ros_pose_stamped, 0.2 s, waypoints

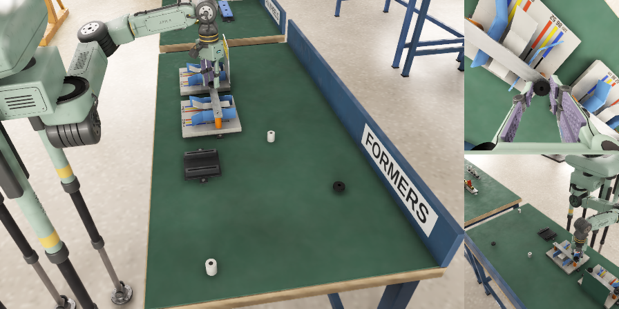R 634 305 98, 0 0 -100, -55 83 0, 29. Base. Camera 478 -838 687, 14 77 -63, 98 -21 -4
pose: {position: {x: 0.6338, y: 0.3047, z: 0.0983}, orientation: {x: 0.288, y: -0.958, z: 0.001, w: 0.000}}
gripper: {position: 0.0290}
base: {forward: 0.0000, left: 0.0000, turn_left: 0.000}

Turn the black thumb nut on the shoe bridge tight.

pose: {position: {x: 0.6331, y: 0.3054, z: 0.0983}, orientation: {x: 0.048, y: -0.999, z: 0.003, w: 0.005}}
gripper: {position: 0.0238}
base: {forward: 0.0000, left: -0.0002, turn_left: 0.000}
